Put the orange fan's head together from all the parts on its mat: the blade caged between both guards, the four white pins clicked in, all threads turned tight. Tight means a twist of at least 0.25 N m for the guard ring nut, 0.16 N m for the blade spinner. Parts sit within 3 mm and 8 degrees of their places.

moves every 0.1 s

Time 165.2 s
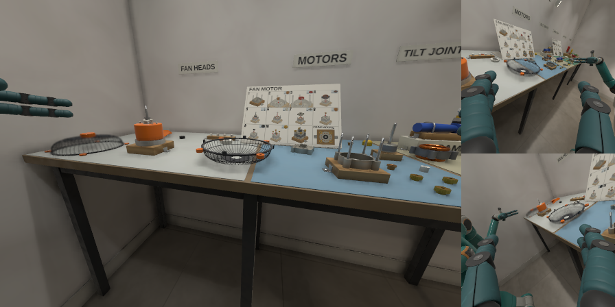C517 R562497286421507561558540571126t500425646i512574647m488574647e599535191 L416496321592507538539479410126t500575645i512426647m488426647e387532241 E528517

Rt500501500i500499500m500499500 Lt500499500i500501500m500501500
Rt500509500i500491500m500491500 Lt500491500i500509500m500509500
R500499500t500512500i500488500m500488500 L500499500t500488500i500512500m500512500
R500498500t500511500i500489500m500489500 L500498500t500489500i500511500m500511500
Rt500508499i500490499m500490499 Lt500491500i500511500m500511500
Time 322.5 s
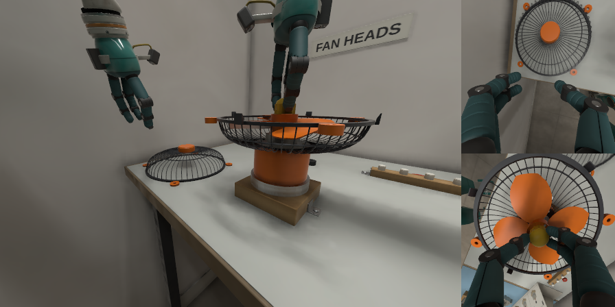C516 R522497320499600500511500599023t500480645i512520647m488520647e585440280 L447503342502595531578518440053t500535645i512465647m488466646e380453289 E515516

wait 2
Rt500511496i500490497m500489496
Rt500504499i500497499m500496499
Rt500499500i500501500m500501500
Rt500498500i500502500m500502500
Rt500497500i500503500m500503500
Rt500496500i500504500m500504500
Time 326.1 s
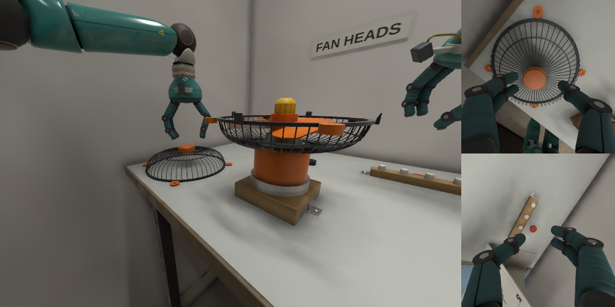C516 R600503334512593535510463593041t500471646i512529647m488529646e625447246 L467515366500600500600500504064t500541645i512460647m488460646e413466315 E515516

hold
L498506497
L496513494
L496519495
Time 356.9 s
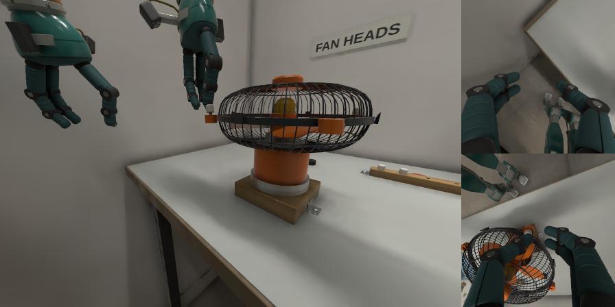C516 R487495325508599487449515585017t500484643i512518646m488518647e542443287 L432502326497596527600502503058t500538646i512463647m488463646e371444270 E515516

hold
Rt500494504
Rt500493505
hold
Rt500492505
Rt500491505
R500517501t500490505
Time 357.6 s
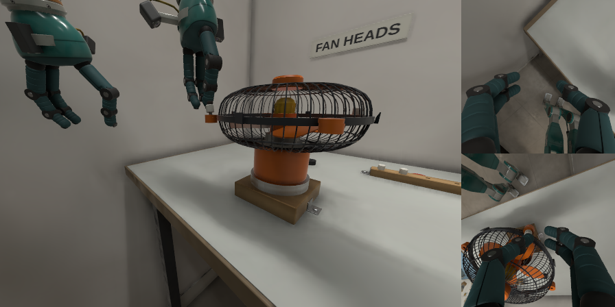C516 R487495325508599487449515584016t500484644i512518646m488518647e541443287 L432503326497596527600502503058t500538646i512463647m488463646e371444270 E515516

R500520501t500489505
hold
Rt500488505
Rt500487506
Rt500486506
Rt500486506
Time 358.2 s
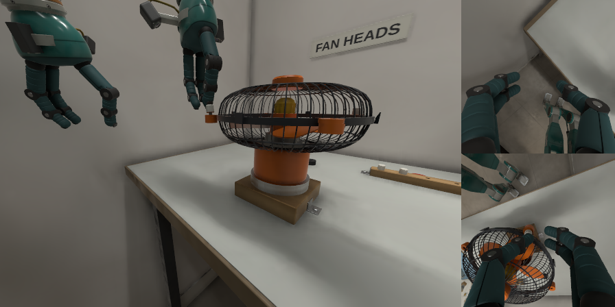C516 R487495325508599487449515584017t500484644i512518646m488518647e541443287 L432503326497596527600502503058t500538646i512463647m488463646e371444270 E515516

Rt500485506
Rt500484506
hold
Rt500487504
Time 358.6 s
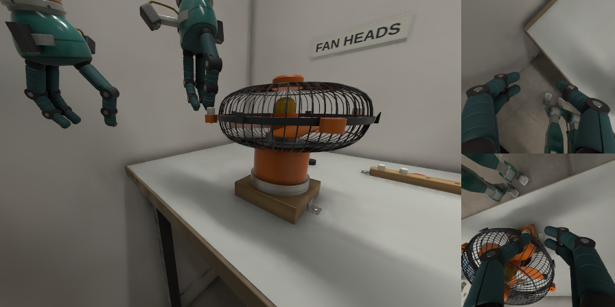C516 R487496325508599487449515584021t500480646i512518646m488518647e541444287 L432502326497596527600502503058t500538646i512463647m488463646e371444270 E515516

Rt500488504
R501513500t500489503
R501508500t500490503
R501504500t500491503
R501499500
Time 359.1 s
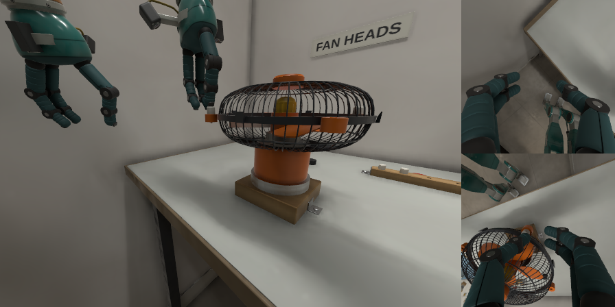C516 R487495325508599487449515584023t500478647i512518646m488518647e541443287 L432502326497596527600502503058t500538646i512463647m488463646e371444270 E515516

R501495499t500493502
R500492500t500499500
R499494500t500507497
Rt500509497
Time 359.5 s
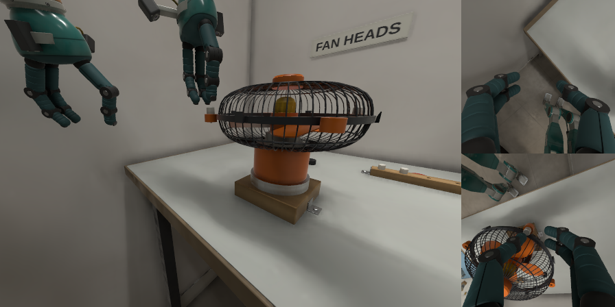C516 R487493325508599488449514585028t500473648i512518646m488518647e541442286 L432502326497596527600502503058t500538646i512463647m488463646e371444270 E515516

hold
hold
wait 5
R500501501
hold
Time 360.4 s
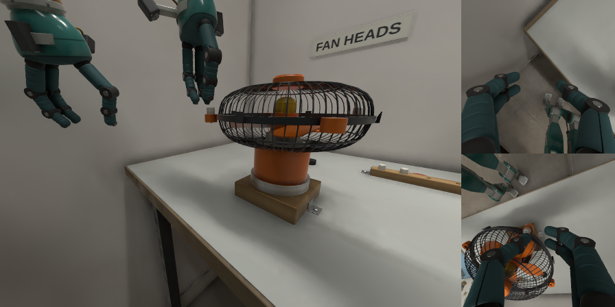C516 R487493325508599488448514585021t500480646i512518646m488518647e541442286 L432502326497596527600502503058t500538646i512463647m488463646e371444270 E515516

R500501500
hold
hold
R500492500t500504500i500497500m500497500
R502482500501500501500t500509497i500494498m500494498
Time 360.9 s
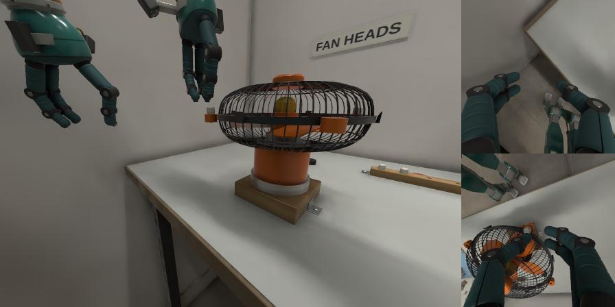C516 R487491325507599488448514585018t500482646i512517646m488517647e541442286 L432502326497596527600502503058t500538646i512463647m488463646e371444270 E515516

R510470500504502502500t500503500i500497500m500498500
R522465501507506503500t500510496i500493498m500492498e531476495
R537472503512510505500t500498501i500501501m500501501e555476493
R548485503516512506500
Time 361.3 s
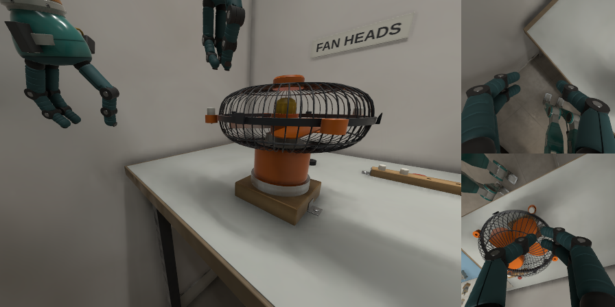C516 R498479326501600502457499590007t500488644i512513646m488512646e555433284 L432503326498596527600502503058t500538646i512463647m488463646e371444270 E515516

R556494503517514507500
R559494503517516508500
R562497503515516507500e569498473
R563499504512516505500e558500471
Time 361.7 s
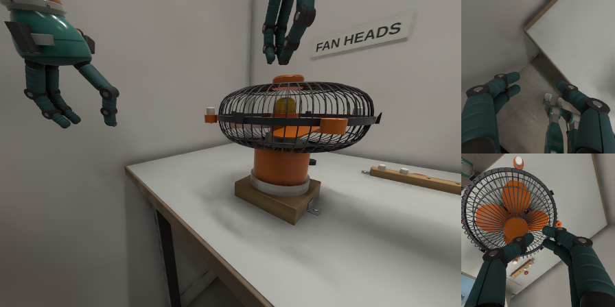C516 R524477329494596527480473594013t500484645i512515646m488515647e587431276 L432503326498596527600502503058t500538646i512463647m488463646e371444270 E515516

R562501505508517504500e549505472
R562505505504517503500e541508474
R560508506501516502500e533507476
R559516506498516501500
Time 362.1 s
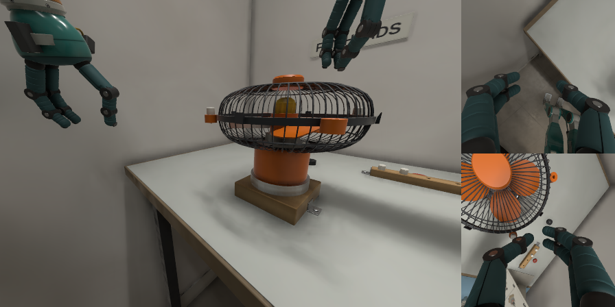C516 R550479331498594533505468594013t500484645i512515646m488515647e605433264 L432503326497596527600502503058t500538646i512463647m488463646e371444270 E515516

R556526506494515502500
R553533507492514503500
R550538507490513503500
R549539506490513502500
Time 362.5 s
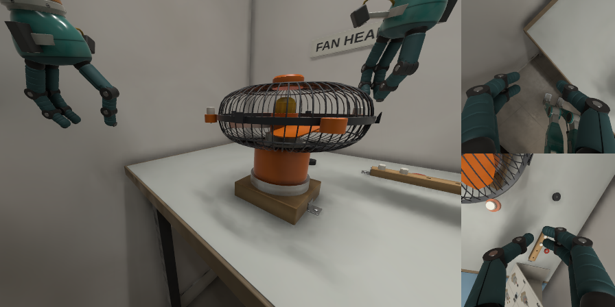C516 R573494334499598521526480595013t500484645i512515646m488515647e614441260 L432502326497596527600502503058t500538646i512463647m488463646e371444270 E515516

R548540505490513502500e506516500
R548540506490513502500e503515503
R546541506490513501500
R544544505490512501500
